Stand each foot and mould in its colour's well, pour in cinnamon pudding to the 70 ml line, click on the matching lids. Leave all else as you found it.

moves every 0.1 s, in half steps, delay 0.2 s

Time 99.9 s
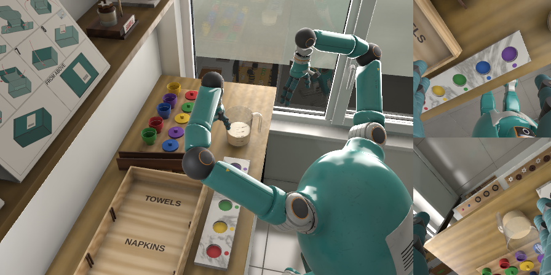C542 R582722557500600500428500430126t500425646i512574647m488574647e649692574 L500733510500600501572500570126t500575645i512426647m488426647e489694438

hold
L492490494504498500500
L481472484509494500500
L471452469516488499500
L462440456523484498500
L459438448525484499500
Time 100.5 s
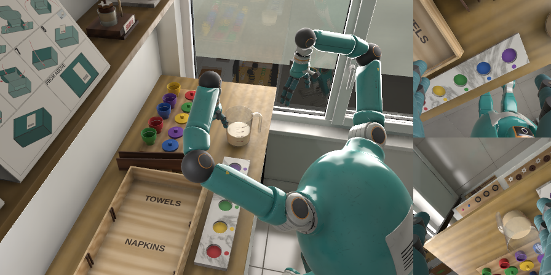C542 R582722557500600500428500430126t500425646i512574647m488574647e649692574 L497727506500600507568494573126t500575645i512426647m488426647e489694432

L464442448523486498500
L469452455521488498500e494518445
L477466466514492498500
L488482480507494499500
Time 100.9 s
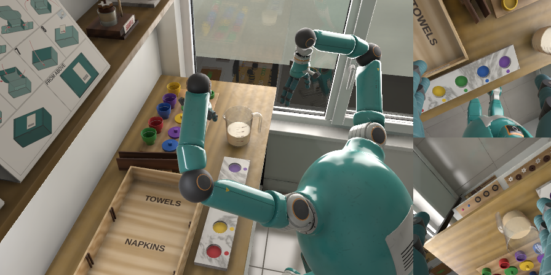C542 R582722557500600500428500430126t500425646i512574647m488574647e649692574 L488714495500596527559478578126t500575645i512426647m488426647e488697417

L496492494
hold
L500500500
hold
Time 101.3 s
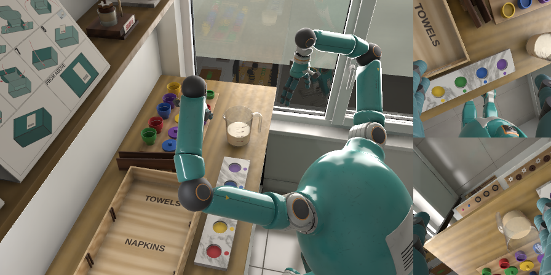C542 R582722557500600500428500430126t500425646i512574647m488574647e649692574 L487712493499596529557477578126t500575645i512426647m488426647e487698414

R501494498e494506508 L501494498502500501500
R501480498e483510516 L503480499e490502511
R501464498502500501500e477502519 L503462499e484498523
R501450498e479488514 L501452498500500500500e488484523
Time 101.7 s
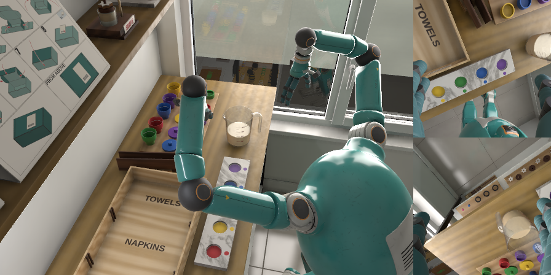C542 R582720556500600500428500430126t500425646i512574647m488574647e647693576 L488709493499595530558476578126t500575645i512426647m488426647e487698415

R503444499e487470503 L501444498e494472520
R504450497500500500500e500460496 L501450498e497470514
R501456498e504456493 L503454499502500501500e501466507
R500460500e504458493 L502458501e503464504
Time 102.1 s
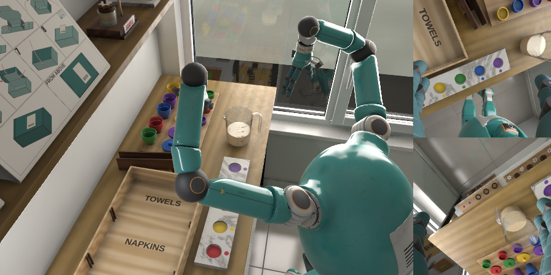C542 R583707556499600501429500430126t500425646i512574647m488574647e644687577 L488696492499595530558476578126t500575645i512426647m488426647e485692419

R500460500500500500500e505458491 L500460500e504464505
R499462502e505460491 L499464502e504468509
R496478503e505466494 L496480503498500499500e504476506
R495496506498500499500e504482497 L493500505496500498500
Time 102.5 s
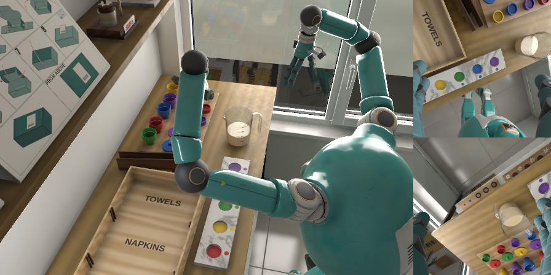C542 R583699556499600501429500430126t500425646i512574647m488574647e645678575 L488688492498595531558476578126t500575645i512426647m488426647e486685421

R495506504e501494498 L495508506e497500505
R498508504499500497500 Le495510509
R500496500500500500500
hold
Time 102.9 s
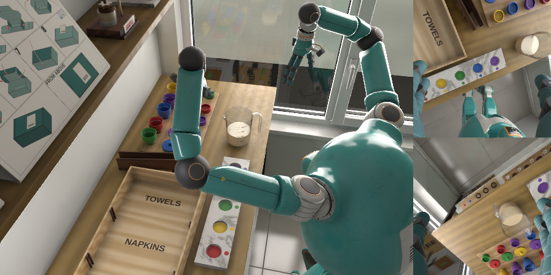C542 R582699557501600500429501430126t500425646i512574647m488574647e646676575 L487689493499596529558476578126t500575645i512426647m488426647e486684422

hold
L500498500 B500499504
B502496514
B504492527
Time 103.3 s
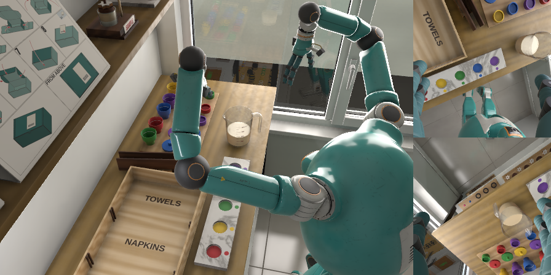C542 R581699557500600500429500429126t500425646i512574647m488574647e645675575 L487689492499596529557476579126t500575645i512426647m488426647e486684421

B505488539
B507485549
B508482558
B509480566
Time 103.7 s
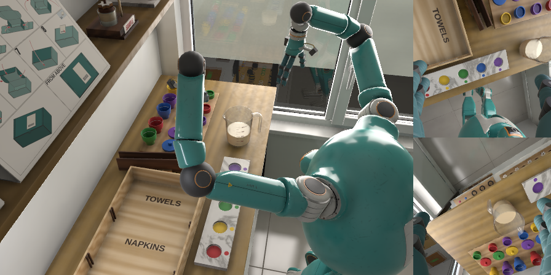C542 R570698558500600500439500421126t500425646i512574647m488574647e633675583 L485689481495596529546476585126t500575645i512426647m488426647e492684412

B510479571
B511478574
B511478574
R500500500 B510478574
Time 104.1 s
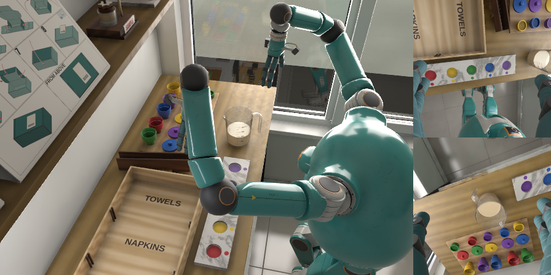C542 R551698556500600500458500409126t500425646i512574647m488574647e608675594 L485689463489596527526476594126t500575645i512426647m488426647e507684397

B510479569
B509481564
B508483556
B506486547
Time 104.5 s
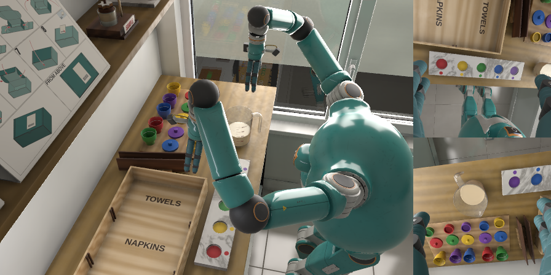C542 R536698551500600500475500403126t500425646i512574647m488574647e581675599 L488688447484596525509476597126t500575645i512426647m488426647e524684385

B505490536
B503493524
B501497511
B500498506
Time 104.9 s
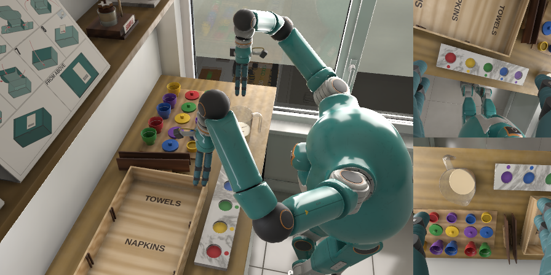C542 R526698546500600500487500401126t500425646i512574647m488574647e566675599 L491689437481596523497476597126t500575645i512426647m488426647e535684380

B499496513
B498491526
B497487539
B496483550
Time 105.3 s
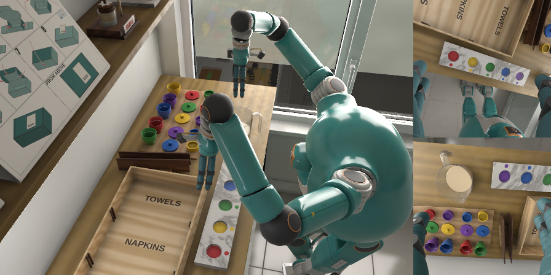C542 R525698544500600500491500400126t500425646i512574647m488574647e562675599 L494689433480596522493476597126t500575645i512426647m488426647e540684379

B495481560
B495479566
B495477571
B495475574
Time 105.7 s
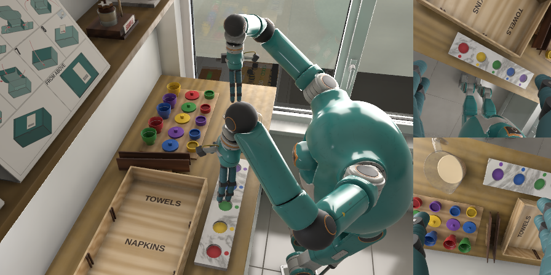C542 R517698533500600500512500401126t500425646i512574647m488574647e545675596 L510688419476595517473476593126t500575645i512426647m488426647e562684375

B495476574
B495477573
B495478569
B495479564
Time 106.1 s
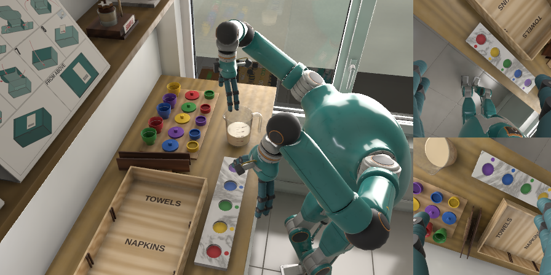C542 R512698522500600500531500405126t500425646i512574647m488574647e524675587 L528688409473596512455476586126t500575645i512426647m488426647e592684376

B496482556
B496485546
B497489535
B498493523
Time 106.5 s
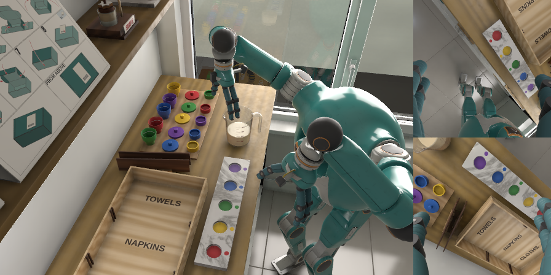C542 R510698511500600500548500412126t500425646i512574647m488574647e510675577 L545688403471595507441476577126t500575645i512426647m488426647e613684381

B499497510
hold
hold
R497512523t500506500i500494500m500494500e509500531 B500500500
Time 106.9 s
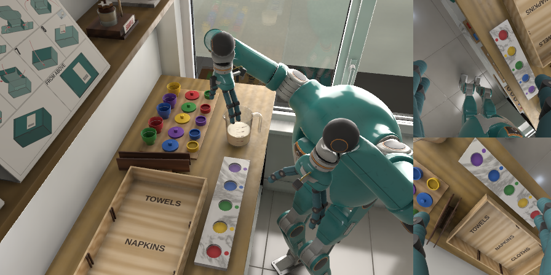C542 R509698509500600500551500414126t500425646i512574647m488574647e507675575 L549688401471596506437476574126t500575645i512426647m488426647e619684383

R494526551t500512500i500488500m500488500
R492538577t500511500i500489500m500489500
R489546591t500509499i500490499m500490499
R489548596500498500500t500507500i500489500m500489500
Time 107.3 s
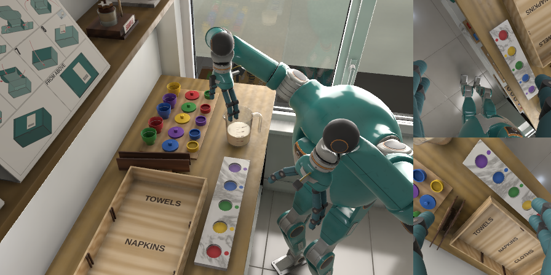C542 R508704518500600500551500414110t500436646i512563647m488563647e509678586 L549688401471596506437476574126t500575645i512426647m488426647e619684383

R490548594t500506500i500489500m500489500
R492546595t500506500i500488500m500488500
R491548597t500507500i500490500m500490500
R489548596502498501500t500507500i500496500m500496500
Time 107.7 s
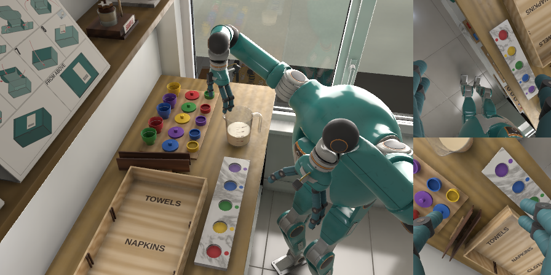C542 R506714539500600500552500415089t500444646i512550647m488550647e519685607 L549688401471596506437476574126t500575645i512426647m488426647e619684383

R489548596t500508500i500497500m500497500
R489548596t500500499i500499500m500499500
R489548596t500503500i500493500m500493500e581520553
R491548597500498500500t500501500i500499500m500499500e578522545
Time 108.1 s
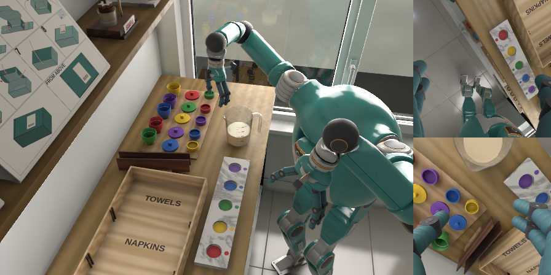C542 R503727563500600500553500415077t500450645i512545647m488545647e537689624 L549688401471596506437476574126t500575645i512426647m488426647e619684383

R490546594i500499500m500499500
R490546594502498501500t500512499i500493499m500493499
R491550597t500503500i500501500m500501500
R491548597t500501500
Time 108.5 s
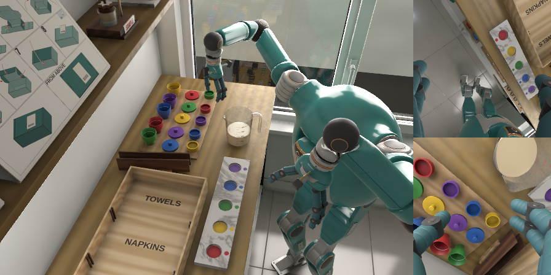C542 R501736582500600499554499416070t500454646i512541647m488541647e554693632 L549688401471596506437476574126t500575645i512426647m488426647e619684383

R490546594e550512512
R490548594e540514509
R489548596502498501500e533510506
R491546597e529506504
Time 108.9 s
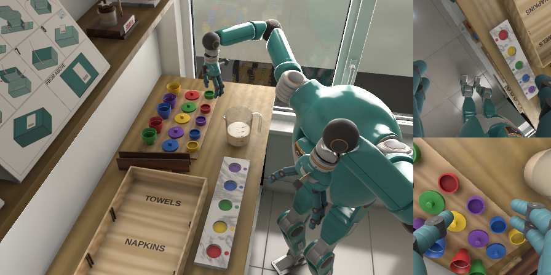C542 R499747603500600499554499416070t500456646i512543647m488543647e566696635 L549688401471596506437476574126t500575645i512426647m488426647e619684383

R492548595e519506503
R490548594e510508503
R490548594503498499500e502508501
R492548595e495508502
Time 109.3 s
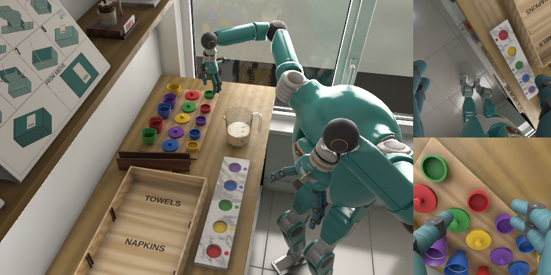C542 R497759626500600499555499416070t500456646i512543647m488543647e571697636 L549688401471596506437476574126t500575645i512426647m488426647e619684383

R490544589e490508502
R491536574e488508501
R495530558
R496514529
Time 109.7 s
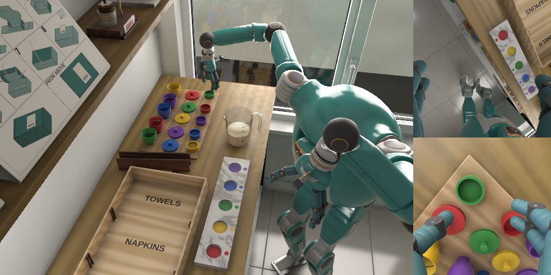C542 R495768643500600500555500417070t500456646i512543647m488543647e568699636 L549689401471596506437476574126t500575645i512426647m488426647e619684383

R498504508
hold
hold
hold
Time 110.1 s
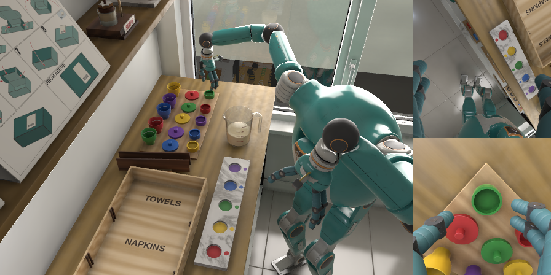C542 R494770647500600500555500417070t500456646i512543647m488543647e567700636 L549688401471596506437476574126t500575645i512426647m488426647e619684383

hold
hold
R498500499
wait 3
R503524495500498500500t500505500i500495500m500495500
R505548489e495490497
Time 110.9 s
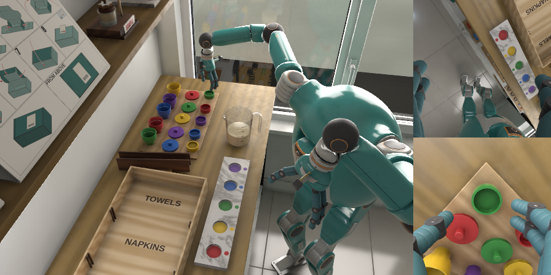C542 R494770647500600500555500417070t500456646i512543647m488543647e567699636 L549688401471596506437476574126t500575645i512426647m488426647e619684383

R505552491t500505500i500495500m500495500e488488496
R502546496t500505500i500495500m500495500e487490495
R501532498t500505500i500495500m500495500e487490495
R500520500t500505500i500495500m500495500e490492497
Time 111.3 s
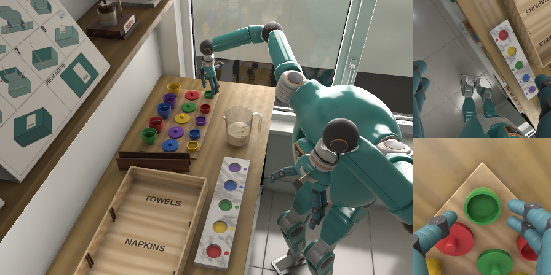C542 R495781645500600500556500417058t500462646i512537647m488537647e565698635 L549689401471596506437476574126t500575645i512426647m488426647e619684383

Rt500505500i500495500m500495500e494496499
Rt500505500i500495500m500495500
Rt500505500i500495500m500495500
R500498500t500500499i500499500m500494500
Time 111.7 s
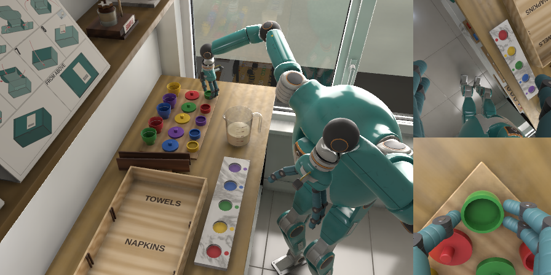C542 R495783645500600500556500417048t500467646i512532647m488531647e564697635 L549689401471596506437476574126t500575645i512426647m488426647e619684383

R500486500t500503499i500497499m500498499
R500470500t500508498i500494498m500496498
R501444498t500513497i500492498m500493498
R501420494t500513497
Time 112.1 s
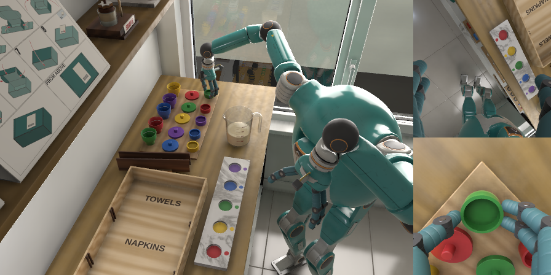C542 R495778645500600500556500417046t500468645i512531646m488530646e565696635 L549688401471596506437476574126t500575645i512426647m488426647e619684383

R501406485i500492499m500492499
R502402474498500499500t500511498
R503404459i500491498
R503412445e510490498
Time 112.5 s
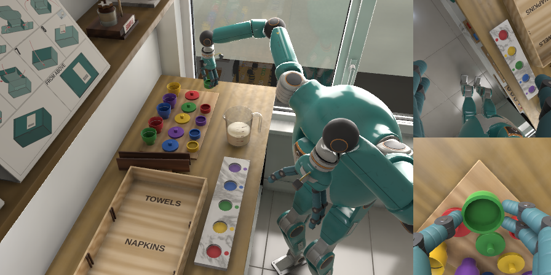C542 R495757641500600500556500417045t500469645i512531647m488530647e569692634 L549688401471596506437476574126t500575645i512426647m488426647e619684383

R505426429e507494499
R505442417
R506460406
R507474398
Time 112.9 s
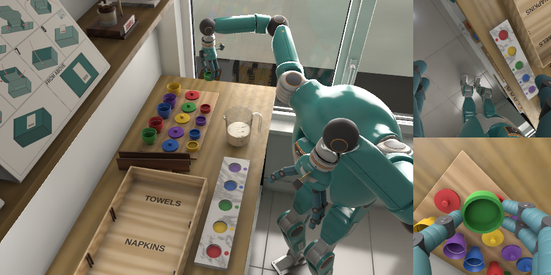C542 R496743627500600500556500417045t500469645i512531646m488530647e571689634 L549688401471596506437476574126t500575645i512426647m488426647e619684383

R508488396
R507498394497500501500
R507504395e466502496
R507508394e456504493
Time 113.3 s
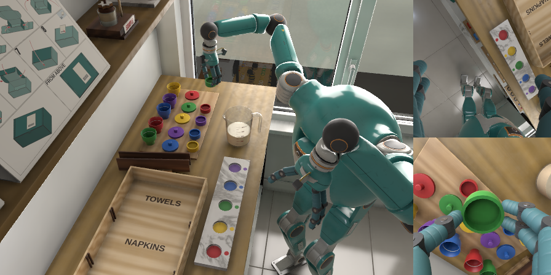C542 R498739604500600500556500417045t500469645i512531646m488530647e567688633 L549688401471596506437477574126t500575645i512426647m488426647e619684383

R507510395e449502490
R507510395e439500487
R507508394e430500482
R507510394e425502475
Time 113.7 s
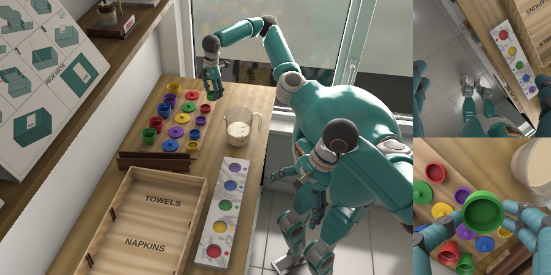C542 R500741581500600500556500417045t500469645i512531646m488530647e555688631 L549688401471596506437476574126t500575645i512426647m488426647e618684383

R509512395e418506467
R507510394
R507508395
R509510395
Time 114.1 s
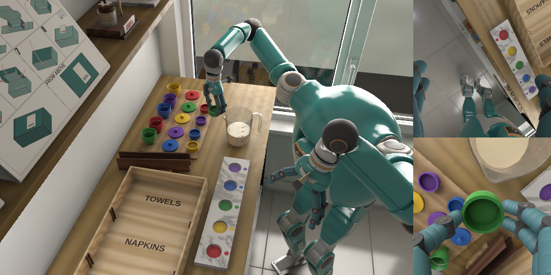C542 R502743557500600501556500417045t500469645i512531646m488530647e537689623 L549688401471596506437476574126t500575645i512426647m488426647e619684383

R509510395
R509510395
R508508396e424514416
R507510394497500501500e433508407
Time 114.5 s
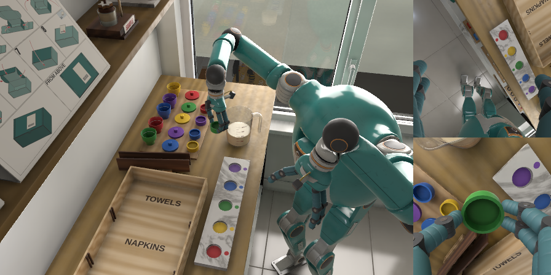C542 R504746531500600501556501417045t500469645i512531646m488530647e516693607 L549688401471596506437477574126t500575645i512426647m488426647e619684383

R507510394
R509510395498500499500
R509510395
R509510395
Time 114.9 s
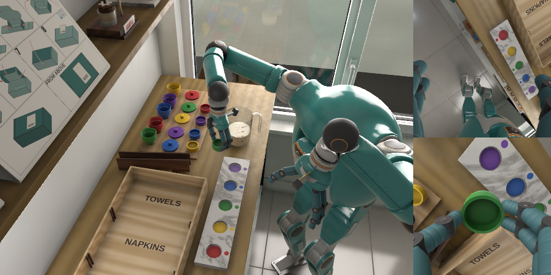C542 R506748508500600500556500417045t500469645i512531646m488530647e502696585 L549689401471596506437477574126t500575645i512426647m488426647e619684383

R508514396e477508396
R509522399e486508401
R509540408
R506556418
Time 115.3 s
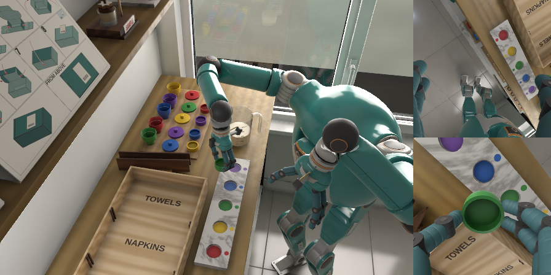C542 R508751488500600500556500417045t500469645i512531646m488530647e496698561 L549689401471596506437477574126t500575645i512426647m488426647e618684383

R505578437
R503586459
R501576480
R501558494
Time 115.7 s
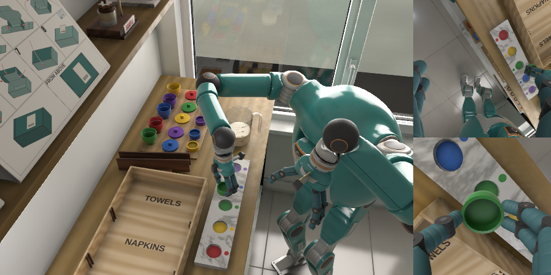C542 R509769473500600500556500417045t500469645i512531646m488530647e496707547 L549689401471596506437476574126t500575645i512426647m488426647e618684383

R501532498
hold
hold
hold
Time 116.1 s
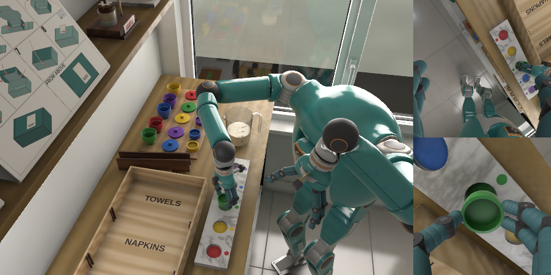C542 R509775472500600500556500417045t500469645i512531646m488530647e495712546 L549688401471596506437476574126t500575645i512426647m488426647e619684383

hold
hold
R502500501
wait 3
R503512504
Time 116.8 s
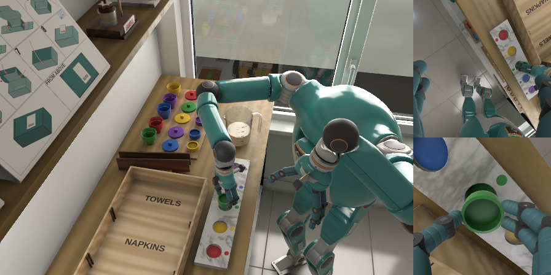C542 R509775472500600500556500417045t500469645i512531646m488530647e495712546 L549688401471596506437476574126t500575645i512426647m488426647e619684383

R504526506502500501500e500504500
R502528505
R502522501
R502522501
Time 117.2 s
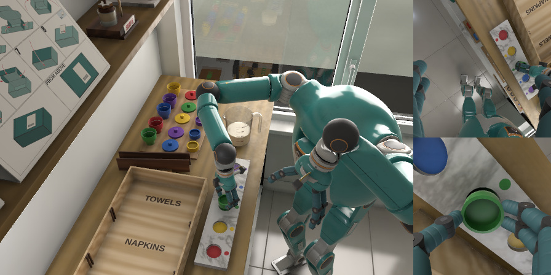C542 R510779473500600501556501417045t500469645i512531646m488530647e495713546 L549688401471596506437476574126t500575645i512426647m488426647e619684383

R500518500
R500510500
R500504500
hold
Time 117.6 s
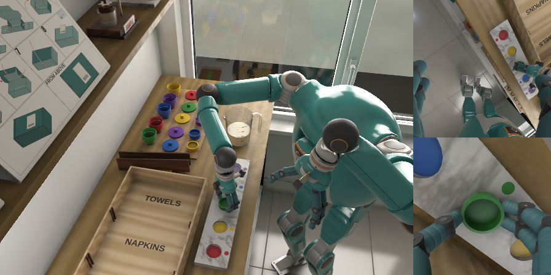C542 R510782473500600500556501417045t500469645i512531646m488530647e495715546 L549688401471596506437476574126t500575645i512426647m488426647e619684383

hold
R500500500t500506499i500496499m500496499
R500498500t500501500i500500501m500500501
R500498500t500498500i500501500m500502500
R500496500t500497500i500502500m500503500
R500486500t500496500i500503500m500504500
R499470502t500493500i500508500m500508500
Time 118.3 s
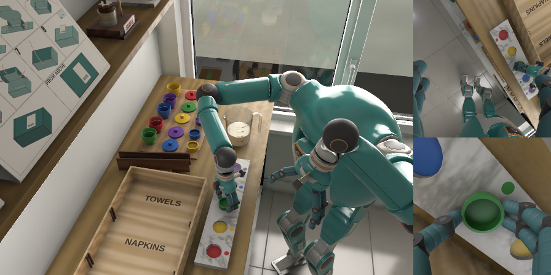C542 R510782473500600501556501417048t500467645i512532647m488532647e495714546 L549689401471596506437476574126t500575645i512426647m488426647e619684383

R497444510t500490500i500510500m500510500
R490426524
R480434548
R471450573500500500500
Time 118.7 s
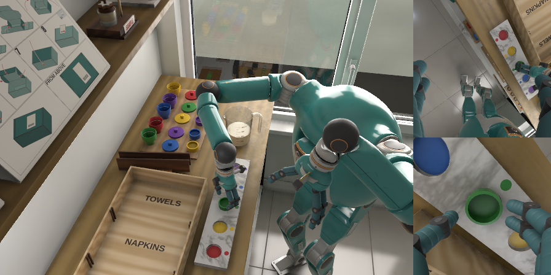C542 R509773475500600500556500417065t500458645i512540647m488540647e495709549 L549688401471596506437476574126t500575645i512426647m488426647e619684383

R465474590e504476592
R463492594
R462500595
R460500594
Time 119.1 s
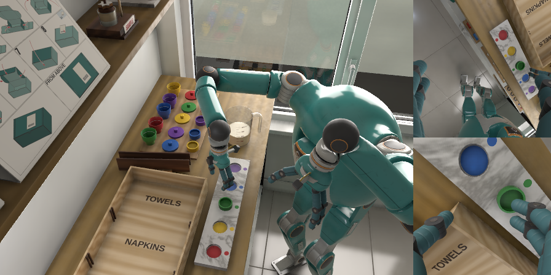C542 R502764494499600500556500417070t500456645i512543647m488543647e496704569 L549689401471596506437476574126t500575645i512426647m488426647e619684383

R460500594
R462502595
R461502597
R462502595
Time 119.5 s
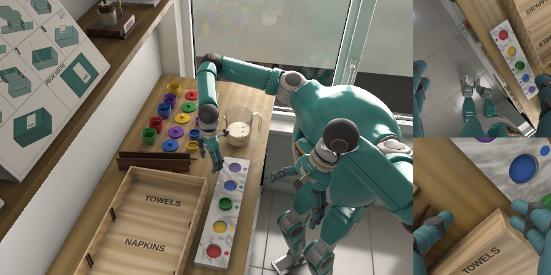C542 R493764515500600500556500417070t500456645i512543647m488543647e502702590 L549688401471596506437476574126t500575645i512426647m488426647e619684383

R462502595
R462502595
R463504594
R464510587
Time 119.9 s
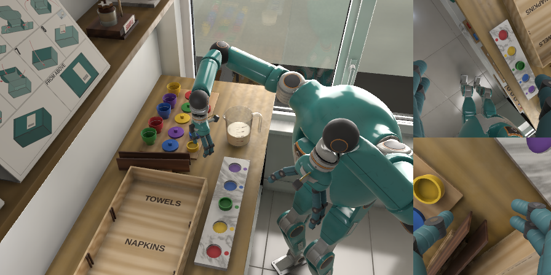C542 R485765536500600499556500417070t500456645i512543647m488543647e513699606 L549688401471596506437476574126t500575645i512426647m488426647e619684383

R471522569
R483528545
R493520523
hold
